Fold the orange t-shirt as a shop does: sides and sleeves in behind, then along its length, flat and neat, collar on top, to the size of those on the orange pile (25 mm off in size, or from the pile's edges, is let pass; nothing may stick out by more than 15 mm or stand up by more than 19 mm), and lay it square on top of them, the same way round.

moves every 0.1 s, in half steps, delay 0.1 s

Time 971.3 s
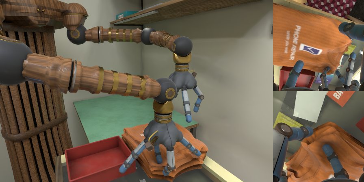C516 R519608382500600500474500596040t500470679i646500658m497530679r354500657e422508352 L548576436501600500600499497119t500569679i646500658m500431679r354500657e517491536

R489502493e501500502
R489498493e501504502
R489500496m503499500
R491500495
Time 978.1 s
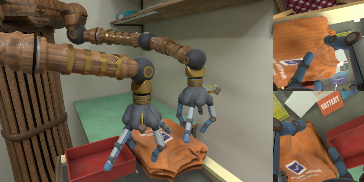C516 R502591381500600500431500573080t500450679i646500658m500550679r354500657e409495339 L558588412504600493586493449039t500530679i646500658m500471679r354500657e513500512

L508516478497510497500
L509514480497510497500
L508514481497510497500
L506514482497508497500
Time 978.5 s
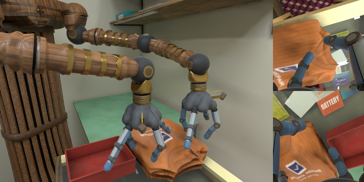C516 R502591381500600500431500573080t500450679i646500658m500550679r354500657e409495339 L561592407505599491582491443039t500530679i646500657m500471679r354500657e512503506

L506512482497508497500
L506512485497508497500
L504512486496508498500
L502508490
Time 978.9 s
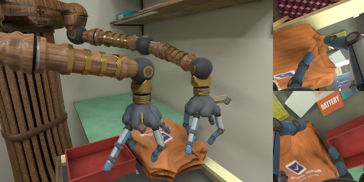C516 R502591381500600500431500573080t500450679i646500658m500550679r354500657e409495339 L563596403506599489578489438039t500530679i646500657m500471679r354500657e510505501

L500500497
hold
hold
hold
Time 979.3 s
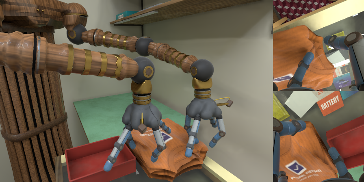C516 R502591381500600500431500573080t500450679i646500658m500550679r354500657e409495339 L563596401506599488577488437039t500530679i646500657m500471679r354500657e509506501

hold
hold
L500498503
hold
hold
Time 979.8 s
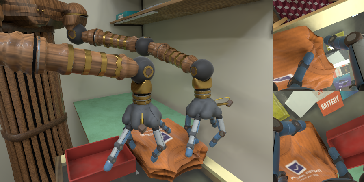C516 R502591381500600500431500573080t500450679i646500658m500550679r354500657e409495339 L563596401506599488577488437039t500530679i646500657m500471679r354500657e509506501

L495496504m500499500
R496498501 L494496505503500500500t500506500m500494500
R490496500 L492494506t500511500m500488500
R487494497 L489494506503500503500t500516500m500484500
